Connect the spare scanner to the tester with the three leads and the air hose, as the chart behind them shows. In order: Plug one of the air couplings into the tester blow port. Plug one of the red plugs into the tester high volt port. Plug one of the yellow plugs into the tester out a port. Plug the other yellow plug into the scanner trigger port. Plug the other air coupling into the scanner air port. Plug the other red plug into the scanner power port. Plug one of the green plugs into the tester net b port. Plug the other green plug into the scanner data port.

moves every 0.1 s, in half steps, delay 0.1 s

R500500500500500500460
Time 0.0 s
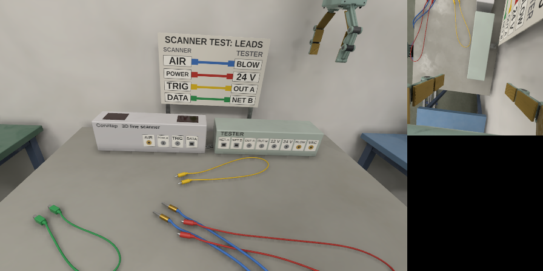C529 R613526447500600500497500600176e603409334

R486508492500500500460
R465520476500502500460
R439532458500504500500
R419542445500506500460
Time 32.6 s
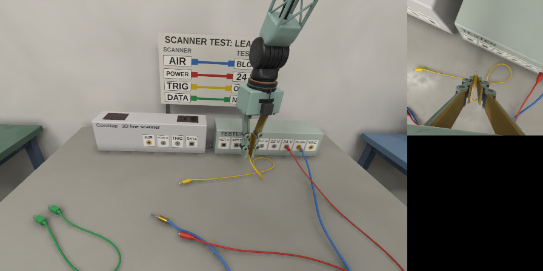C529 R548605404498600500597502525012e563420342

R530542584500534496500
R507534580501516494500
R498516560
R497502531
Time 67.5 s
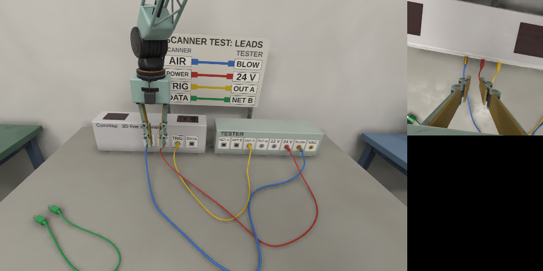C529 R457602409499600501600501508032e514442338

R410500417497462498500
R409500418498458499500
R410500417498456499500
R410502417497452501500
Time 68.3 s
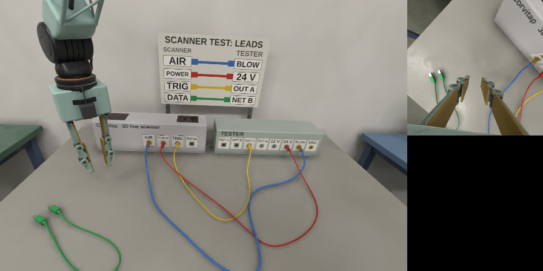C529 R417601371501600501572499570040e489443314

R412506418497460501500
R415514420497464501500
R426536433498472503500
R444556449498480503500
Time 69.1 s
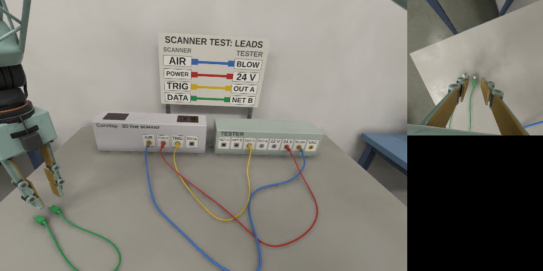C529 R395614351501600500546499589040e473455303

hold
hold
hold
R510506504484498507480
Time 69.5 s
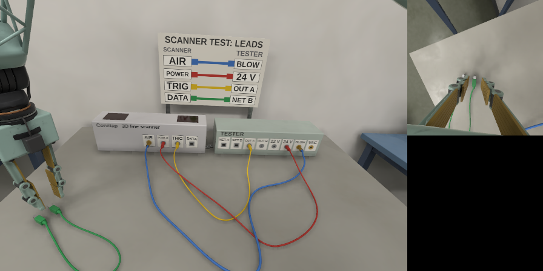C529 R395614351500600500546500589040e473455304

R520510505469496516500
R526514511459494522500
R520514505457494520500
R513522506466496517500
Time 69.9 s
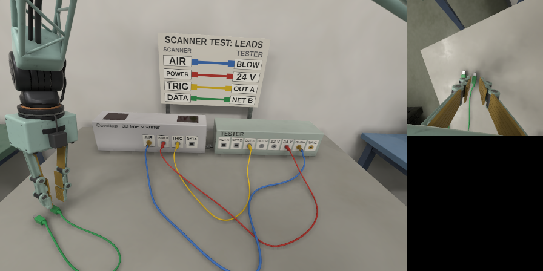C529 R399617352489597476541526587020e480458318

R506524501477498511500
R504520498487500506500
R501516498
R499506494
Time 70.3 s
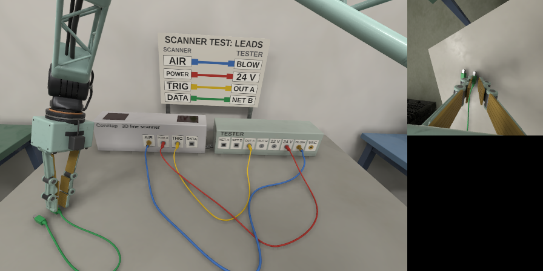C529 R400620352485593466539537584020e481464324

R496506491
R496508488
R494510487
R494512487
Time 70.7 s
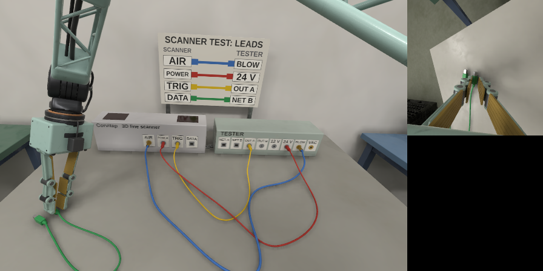C529 R399621350484593466539538584020e481464323

R496512488500500500492
hold
hold
R499506497500500500490
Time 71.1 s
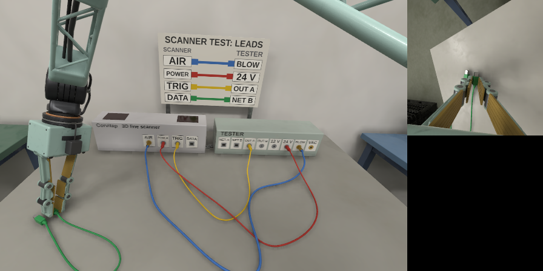C529 R398622349484593466539538584018e480464323

R500506496501500498500
R499508494510500495500
R498508492518498490500
R496510491523498489500
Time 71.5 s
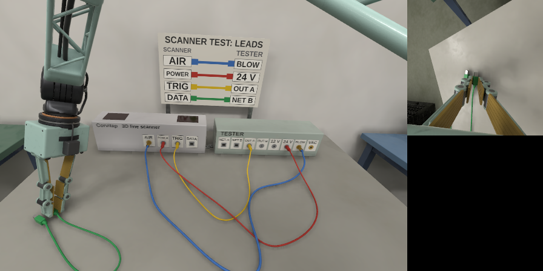C529 R398622348486594470540533586017e480463321

R497512493524500487500
R498510492526500488504
R498508492523500489500
R496510491522500488500
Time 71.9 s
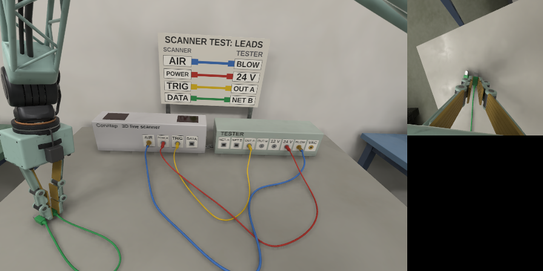C529 R398622347493599488542514590015e475458311

R496510491522500488500
R497508493514498492500
hold
R499510497
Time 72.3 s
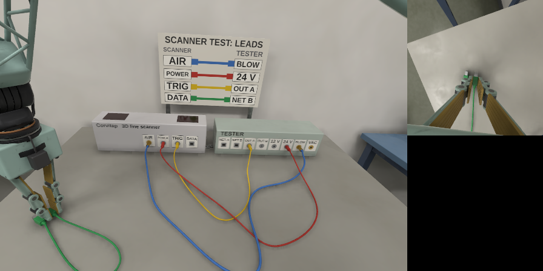C529 R397622346500600500542500591015e471456303

hold
hold
R499504497501500498490
R499494497
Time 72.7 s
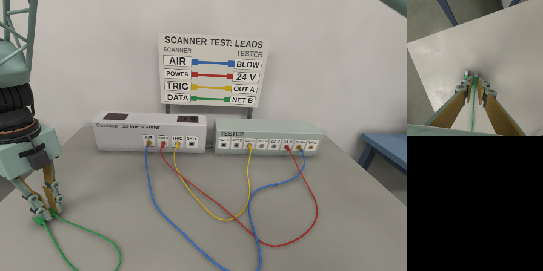C529 R397622346500600500542500591015e471456303

R501468498
R508438502500502500500
R532416513500508500500
R557418526498512499500
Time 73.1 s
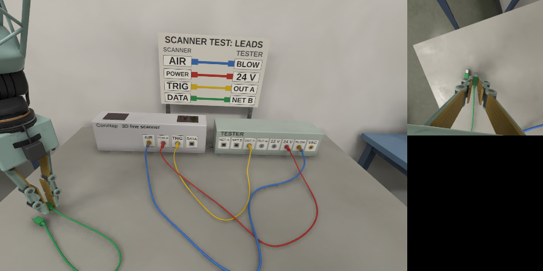C529 R398613346499600501543500590015e474452301

R587444537498516499500
R607474544497520498500
R615496550498522496500
R617498551498524496500
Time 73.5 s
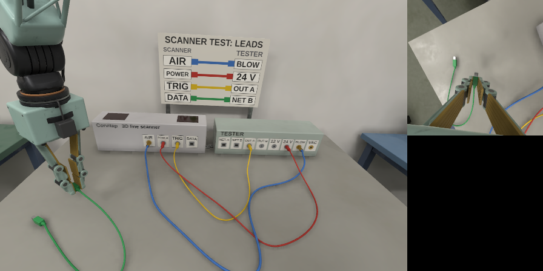C529 R421603355498600500556501583015e490435306

R616500548500524496500
R619500547500526496500
R616500548500528496500
R616502548500528496500
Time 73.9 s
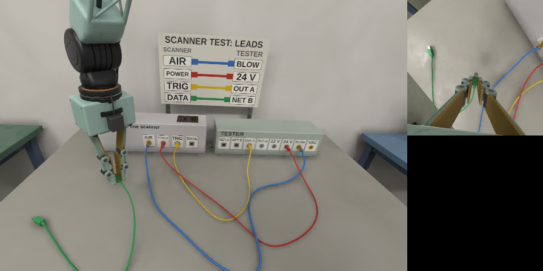C529 R443603364498600500569501572015e500430312

R616500548500528496500
R618500549500528496500
R618500549499528497500
R615500550499530497500
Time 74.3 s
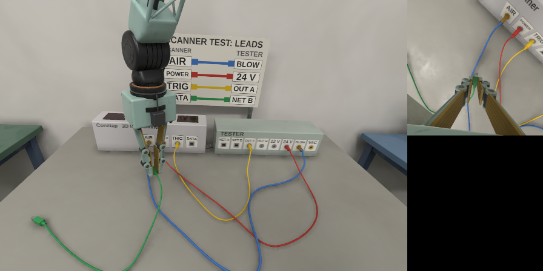C529 R468603374498600500583501556015e514425320

R616500548500530496500
R616502548500530496500
R616502548500528496500
R617500551500526496500
